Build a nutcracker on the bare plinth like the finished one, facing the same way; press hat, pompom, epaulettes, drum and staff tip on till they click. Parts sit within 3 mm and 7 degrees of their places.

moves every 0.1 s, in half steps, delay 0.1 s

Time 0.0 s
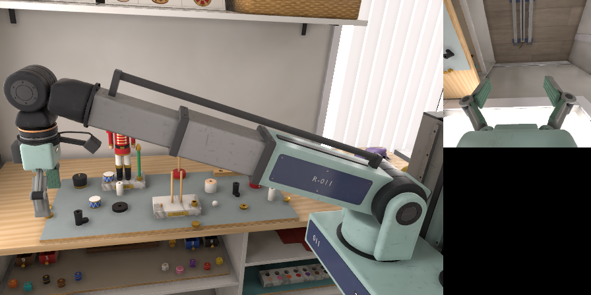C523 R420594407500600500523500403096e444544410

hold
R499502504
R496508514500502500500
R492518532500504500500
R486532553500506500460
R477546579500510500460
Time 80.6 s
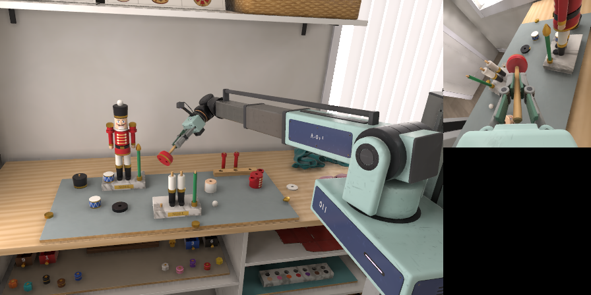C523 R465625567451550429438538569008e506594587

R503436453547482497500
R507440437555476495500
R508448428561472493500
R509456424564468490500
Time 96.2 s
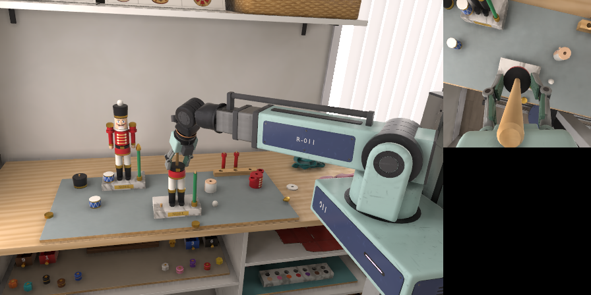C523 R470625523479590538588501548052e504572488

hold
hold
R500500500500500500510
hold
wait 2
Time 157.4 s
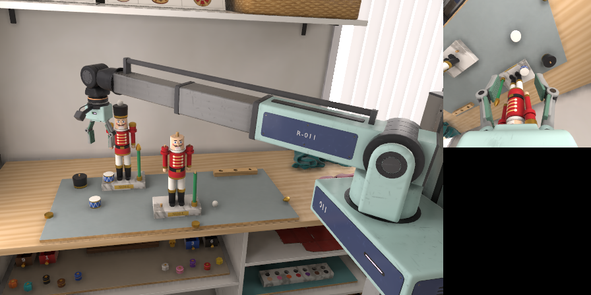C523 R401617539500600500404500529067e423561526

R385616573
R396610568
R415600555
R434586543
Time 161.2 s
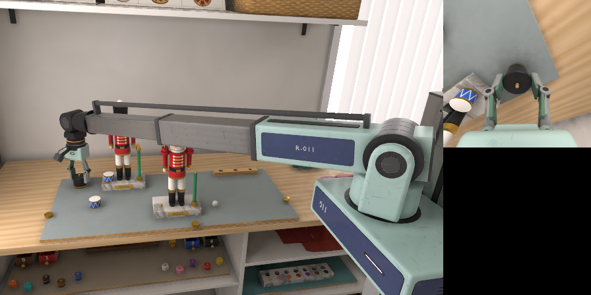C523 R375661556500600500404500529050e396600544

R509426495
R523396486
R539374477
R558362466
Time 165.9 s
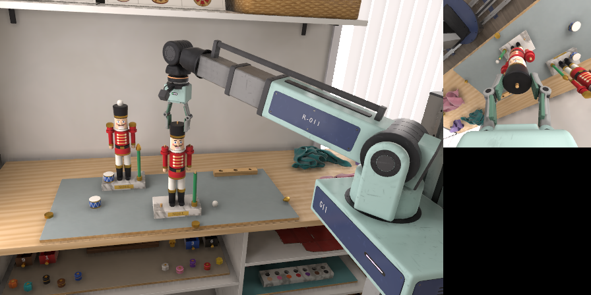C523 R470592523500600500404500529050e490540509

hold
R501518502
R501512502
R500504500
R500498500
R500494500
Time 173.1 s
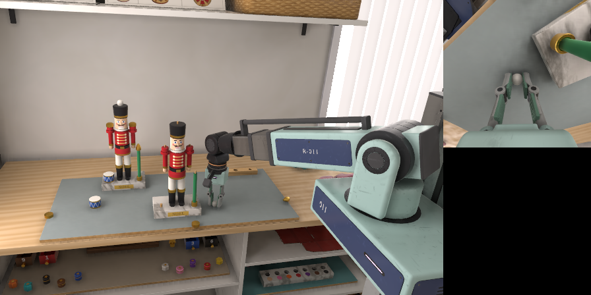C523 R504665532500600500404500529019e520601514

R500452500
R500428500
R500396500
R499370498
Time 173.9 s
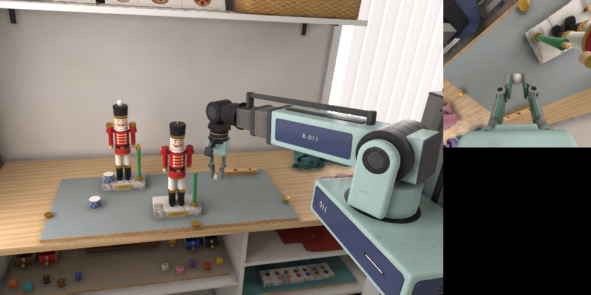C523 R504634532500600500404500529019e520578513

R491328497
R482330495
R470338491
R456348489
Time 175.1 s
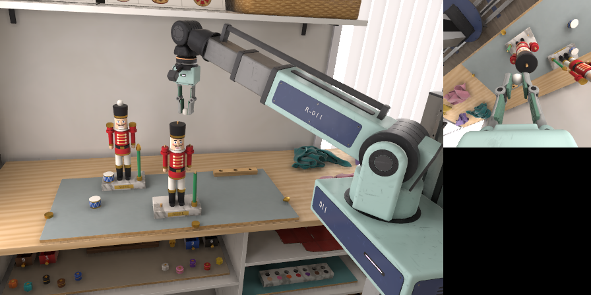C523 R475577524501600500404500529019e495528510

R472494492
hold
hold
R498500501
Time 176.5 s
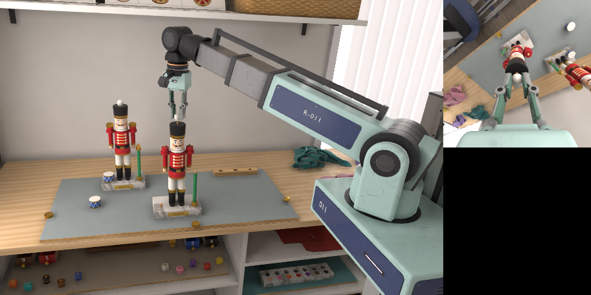C523 R470583523501600501404500529019e489532508

R500520500
R500520500
R500520500
R500520500
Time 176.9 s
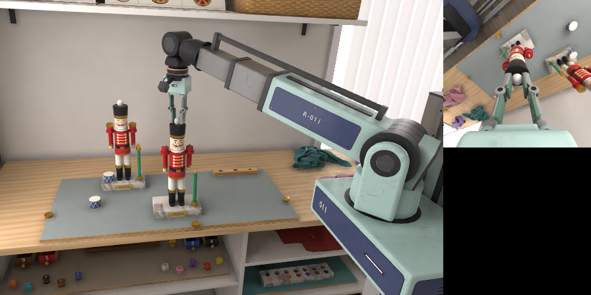C523 R470586523501600501404500529019e489534508

R499524503
hold
hold
R498512501
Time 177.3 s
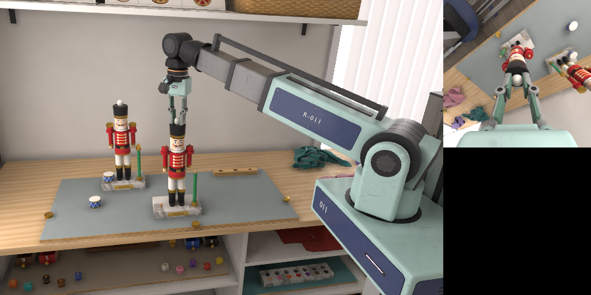C523 R470586523500600501404500529019e489535508

R498506501
R498500501
R500494500
R500490500
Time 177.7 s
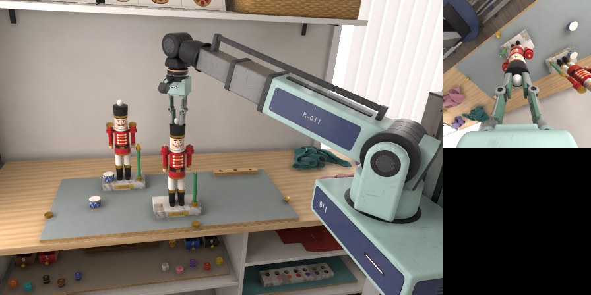C523 R470586523501600501404500529019e489535508

R500486500
hold
hold
hold
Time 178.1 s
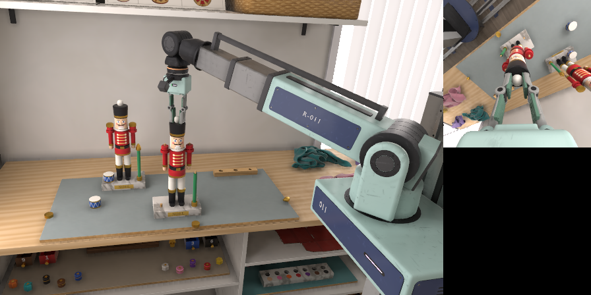C523 R470585523501600501404500529019e489534508

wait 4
R500506500
R500512500
R500512500
R500506500500500500510
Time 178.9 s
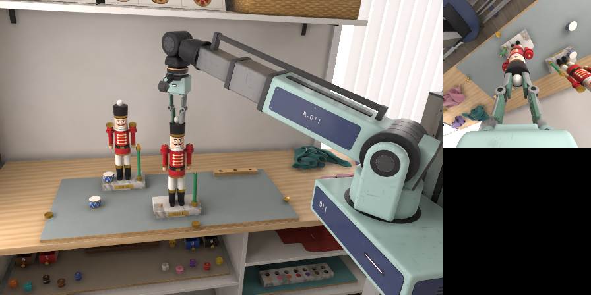C523 R470586523501600501404500529019e489535508

R502502499
hold
hold
hold
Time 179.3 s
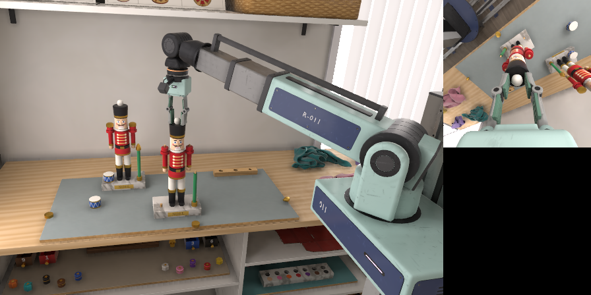C523 R470586523501600501404500529029e490535508

hold
R500490500
R500476500
R498450501
R493432498500502500512
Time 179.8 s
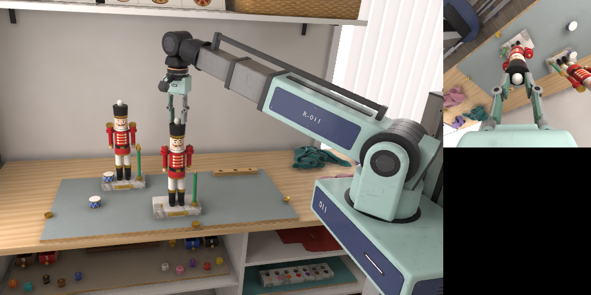C523 R470584523501600501404500529029e490534508

R480434496
R464452493500504500500
R439486488500506500500
R415522484500508500500
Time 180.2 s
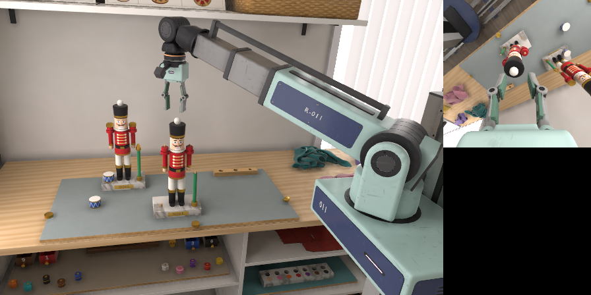C523 R467575523500600501405500530041e487526508

R392558478500512500500
R378586475500514500500
R369604473501518502500
R365612473501520502500
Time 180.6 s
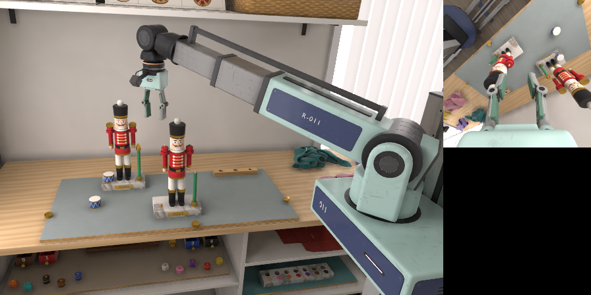C523 R451584519501600501407500536041e473531506

R363614473501522502500
R360614472499524503500
R360616472499524503500
R360616472499524503500
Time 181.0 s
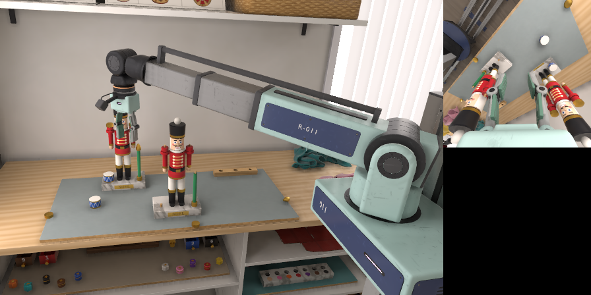C523 R429602515500600501412500547041e453546503

R362616471500524500500
R362614471500524500500
R362614471500524500500
R360616472499524503500
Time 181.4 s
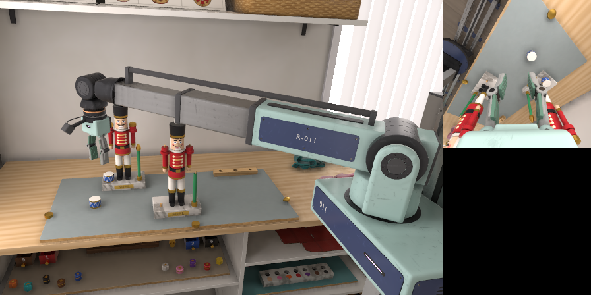C523 R407620511501600501419500558041e433561501

R360616472499522503500
R362616471499520503500
R369612473501518502500
R379606476501516502500
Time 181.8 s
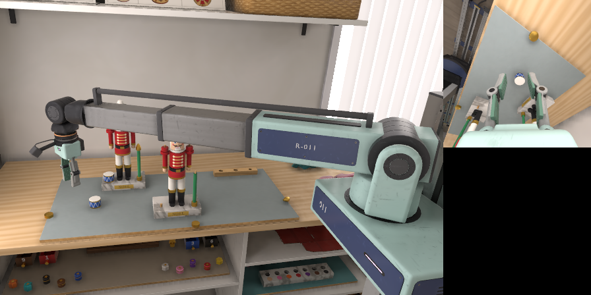C523 R386638506500600500426500568041e412577498

R401598480500512500500
R423586483
R450566489498506501500
R471548495
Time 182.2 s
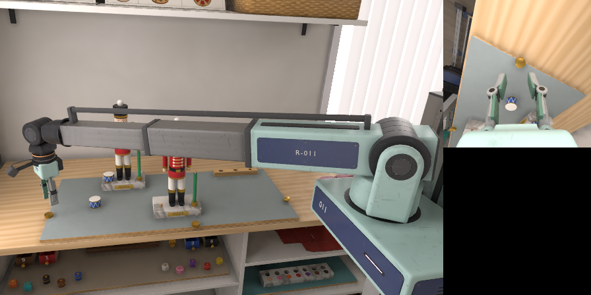C523 R370653503501600501431500572041e395592495

R487528498
R496514499
hold
hold
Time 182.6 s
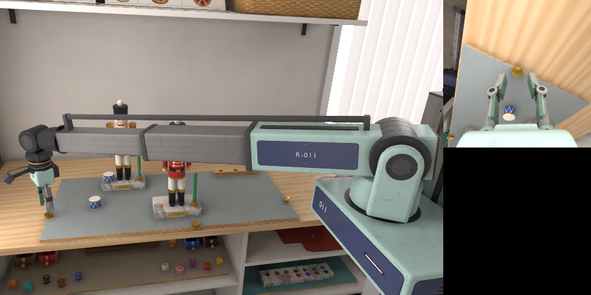C523 R368658503500600500432500573041e391597495

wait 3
R500506500
R501516502
R501530504
R501540504
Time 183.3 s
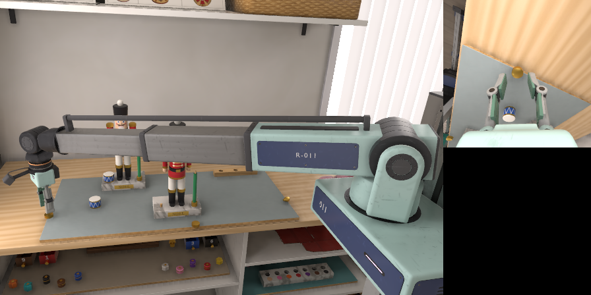C523 R368659503500600500432500573041e391598495

R501540502
R500532500
R500520500
hold
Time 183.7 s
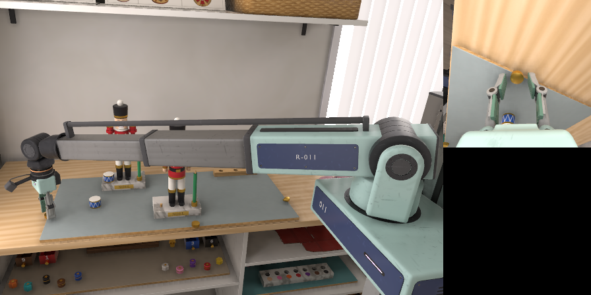C523 R368665503500600500432500573041e391603496

hold
R500500500503502501460
hold
hold
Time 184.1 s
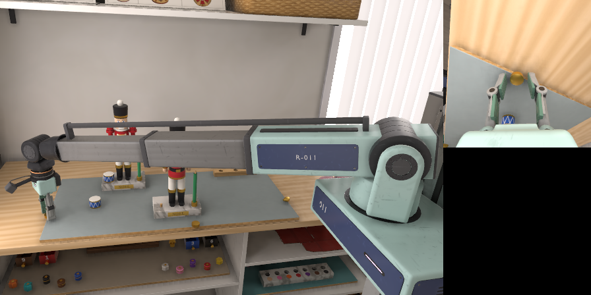C523 R368666503500600500432500573035e391604495

R500500500500500500500
hold
hold
R500488500
R504474501
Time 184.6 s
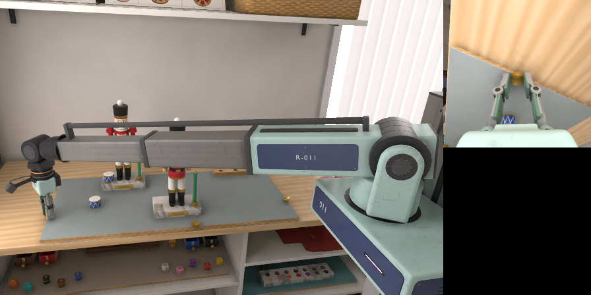C523 R368665503500600501432499573026e392604495

R516448503500502500500
R533426506500506500500
R567410512500510500500
R600402518500514500500
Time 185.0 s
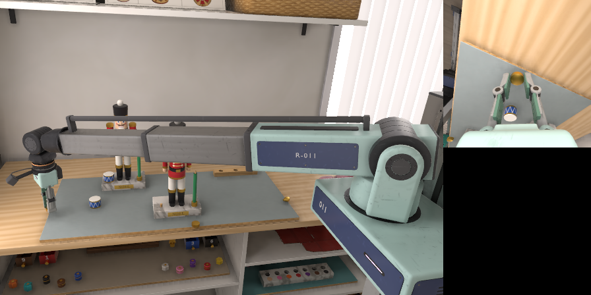C523 R371657504500600501433499574026e394598495

R628400524500518500500
R646400528500522500500
R650402529500526500500
R652404528499528498500
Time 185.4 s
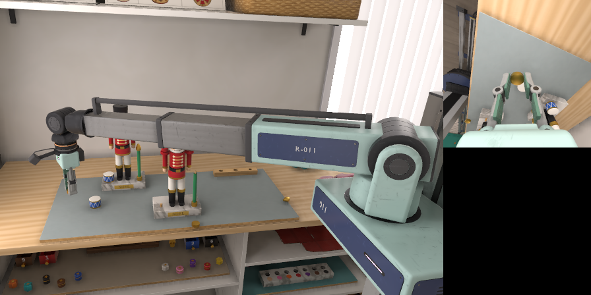C523 R390642507499600501441499581026e411585498

R652404528499528498500
R652404526499528498500
R652404528500528500500
R652404528499528498500
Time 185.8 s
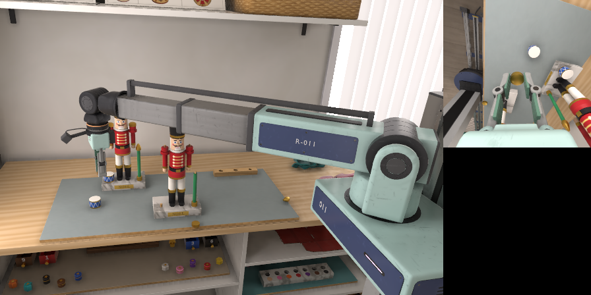C523 R414626512499600500454499589026e434571501

R652404528499526498500
R650404529499526498500
R645408526502522499500
R636412525502520499500
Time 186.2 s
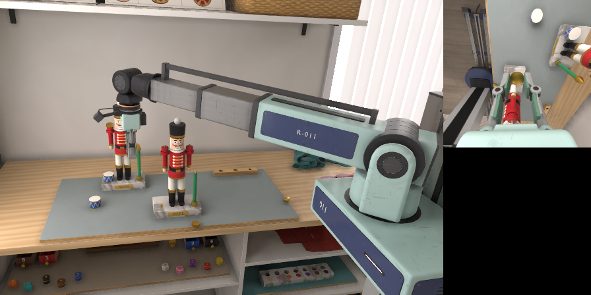C523 R437611517500600500467500594026e457558504

R618426520502516499500
R599438518499512498500
R572456514
R549470509499504498500
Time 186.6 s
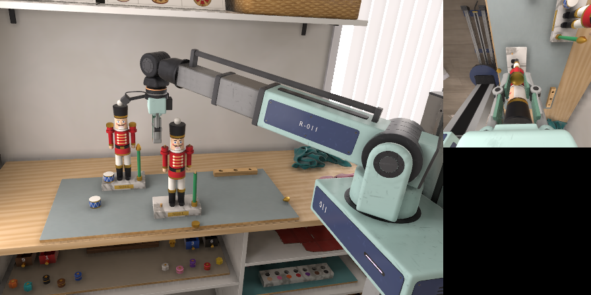C523 R456600520500600501475499597026e476547506

R527482506
hold
hold
hold
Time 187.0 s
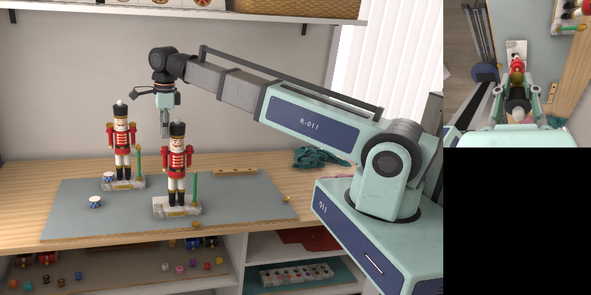C523 R461597521500600501477499597026e481544507

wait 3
R500510500
R500522500
R500534500
R498542501499500503500
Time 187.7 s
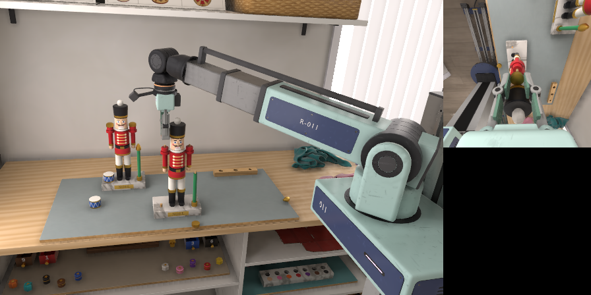C523 R461598521500600501477499597026e481545507

R498538501
R498530501
R500524500500500500500
R500520500
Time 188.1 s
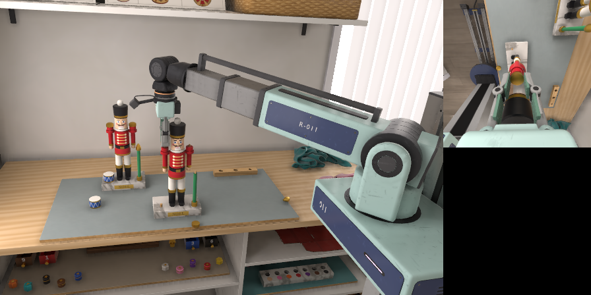C523 R460604521499600500477500597026e481550507

R500518500
R500518500
R500522500
R500524500
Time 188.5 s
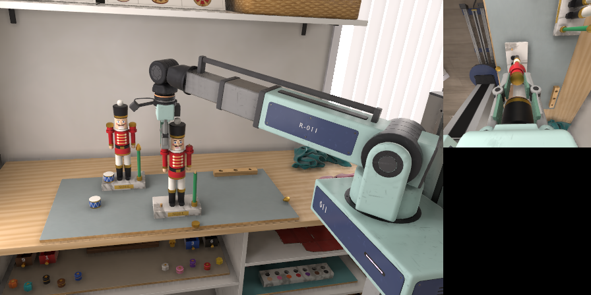C523 R460606521499600500477499597026e481552507

hold
hold
R502512499
R502504499
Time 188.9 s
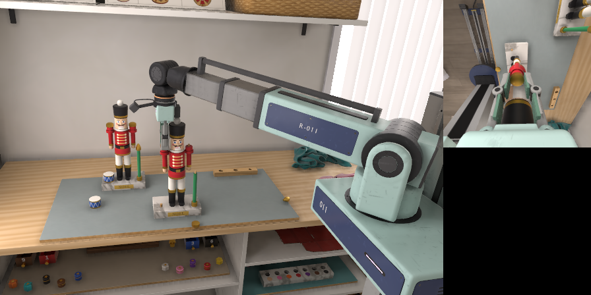C523 R460607521499600500477499597026e481552507

R502498499
R502492499
R502488499
R500486500
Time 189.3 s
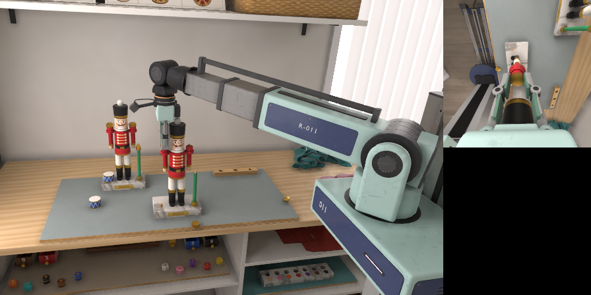C523 R460606521500600500477500597026e481552507

hold
hold
hold
R500498500
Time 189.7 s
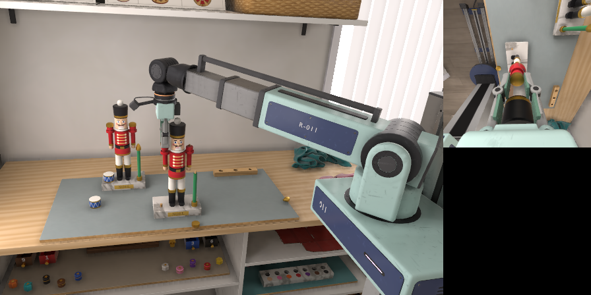C523 R460605521500600500477500597026e481551507

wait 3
R500508500
R500514500
R500514500
R500510500500500500510
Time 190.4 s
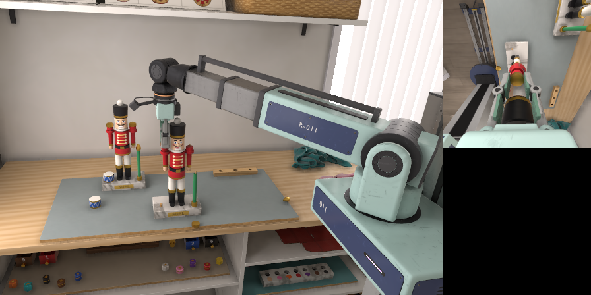C523 R460605521500600500477500597026e481551507

hold
hold
hold
hold
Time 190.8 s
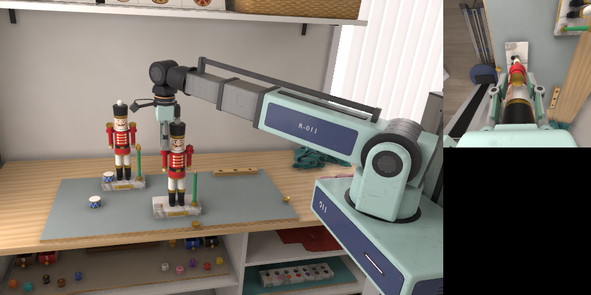C523 R460607521500600500477500597036e481552507

hold
R500490500
R500476500
R499458498500496500500
R498446492500492500506
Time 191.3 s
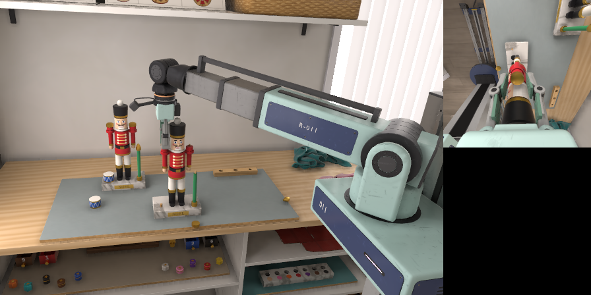C523 R460605521500600500477500597036e481551507

R494454475500486500500
R490474455500480500500
R485504433500470500500
R483532417500458500500
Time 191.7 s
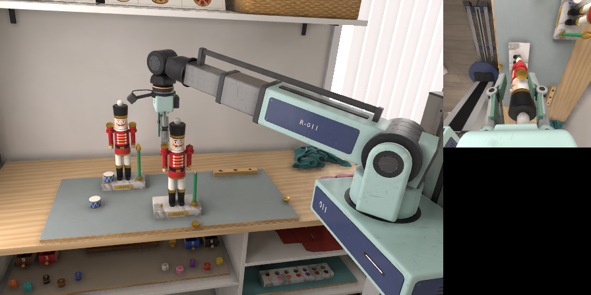C523 R459598517499600500469500595042e481545504

R491560408500444500500
R504578410500434500500
R524592425500426500500
R543598444500422500500
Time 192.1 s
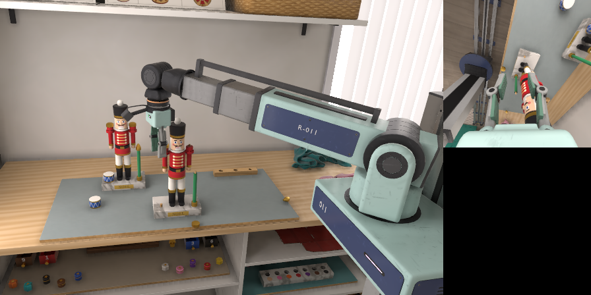C523 R458607503500600500442500582042e480551493

R560600466500420500500
R572598483500418500500
R578596495500418500500
R583594504500418500500
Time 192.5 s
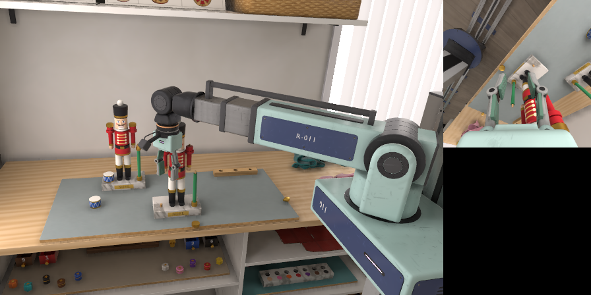C523 R467623498500600500413499550042e488565486

R585596510500420500500
R584600513500422500500
R575604511499430498500
R562604509499438498500
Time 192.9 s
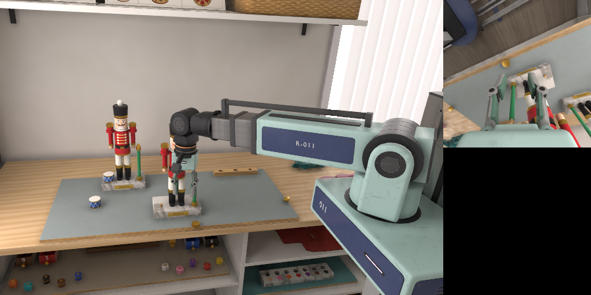C523 R480638499499600500400499509042e501577486

R546596506500450500500
R531586505500462500500
R518566503500474500500
R509546501
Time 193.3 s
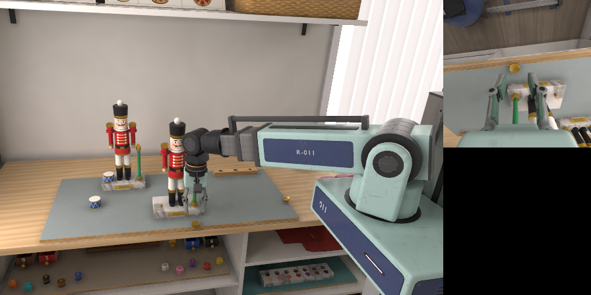C523 R488653500499600500402499482042e508590487

R504526501500492500500
hold
hold
hold
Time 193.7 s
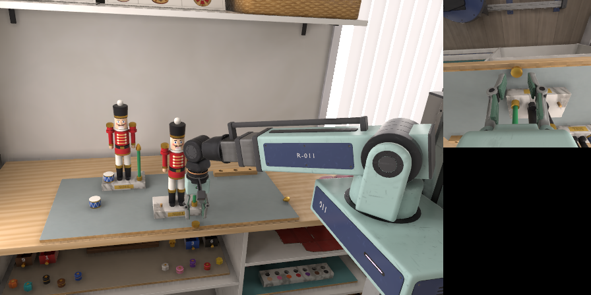C523 R488658500500600500403500477042e509594487

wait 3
R499508503
R499516504
R499528504502500499500
R501538504
R501538502
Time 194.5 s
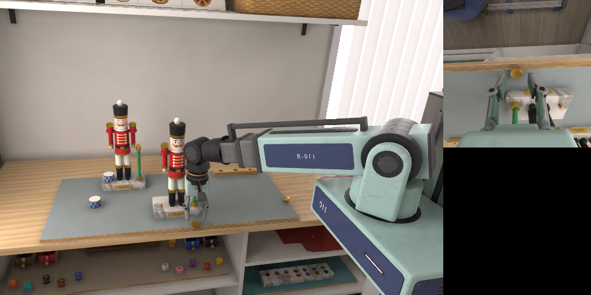C523 R488660501500600500403500477042e509596488

R500530500
R500518500
hold
hold
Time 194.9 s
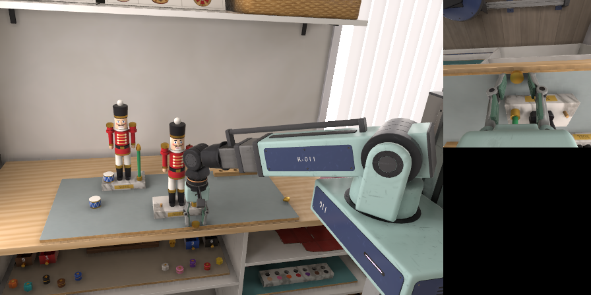C523 R488665501500600500403500477042e508600488

hold
R500500500500500500460
R500500500500500500460
R500500500500500500460
R500500500500500500461
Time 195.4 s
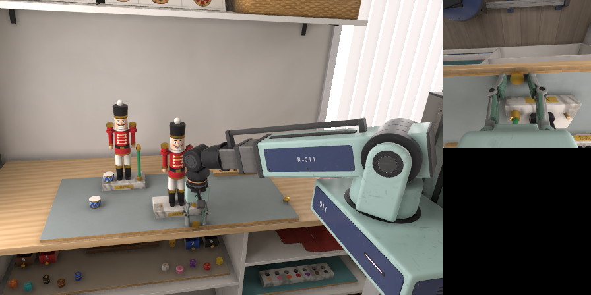C523 R488665501500600500403500477039e508601488

hold
hold
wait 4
R500488500
R500474500500498500500
